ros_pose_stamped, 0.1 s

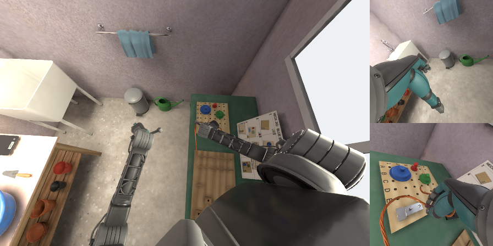R 295 -368 110, 2 1 -100, -8 -100 -1, 6, tips 15 35 124, 24 56 125, 6 57 125, -10 42 56. L 508 -4 281, 0 0 -100, -100 0 0, 96, tips 15 12 123, 21 -106 124, 4 -106 125, -13 -107 122. Base. Camera 201 -38 972, 27 -24 -93, -67 -74 0
right_pose: {position: {x: 0.2952, y: -0.3684, z: 0.1101}, orientation: {x: -0.999, y: 0.040, z: -0.012, w: 0.007}}
right_gripper: {position: 0.0063}
right_thumb: {thumb_x: 0.0154, thumb_y: 0.0350, thumb_z: 0.1241}
right_index: {index_x: 0.0243, index_y: 0.0560, index_z: 0.1246}
right_middle: {middle_x: 0.0062, middle_y: 0.0566, middle_z: 0.1247}
right_ring: {ring_x: -0.0098, ring_y: 0.0421, ring_z: 0.0559}
left_pose: {position: {x: 0.5076, y: -0.0040, z: 0.2806}, orientation: {x: 0.707, y: -0.707, z: 0.000, w: 0.000}}
left_gripper: {position: 0.0960}
left_thumb: {thumb_x: 0.0150, thumb_y: 0.0120, thumb_z: 0.1231}
left_index: {index_x: 0.0211, index_y: -0.1056, index_z: 0.1242}
left_middle: {middle_x: 0.0040, middle_y: -0.1062, middle_z: 0.1253}
left_ring: {ring_x: -0.0126, ring_y: -0.1069, ring_z: 0.1215}
base: {forward: 0.0000, left: 0.0000, turn_left: 0.000}

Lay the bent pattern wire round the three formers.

right_pose: {position: {x: 0.3227, y: -0.4158, z: 0.1111}, orientation: {x: -0.998, y: 0.058, z: -0.018, w: 0.007}}
right_gripper: {position: 0.0000}
right_thumb: {thumb_x: 0.0183, thumb_y: 0.0586, thumb_z: 0.1142}
right_index: {index_x: 0.0217, index_y: 0.0447, index_z: 0.1199}
right_middle: {middle_x: 0.0050, middle_y: 0.0450, middle_z: 0.1189}
right_ring: {ring_x: -0.0098, ring_y: 0.0421, ring_z: 0.0558}
left_pose: {position: {x: 0.5079, y: -0.0038, z: 0.2806}, orientation: {x: 0.707, y: -0.707, z: 0.000, w: 0.000}}
base: {forward: -0.0001, left: 0.0000, turn_left: 0.000}
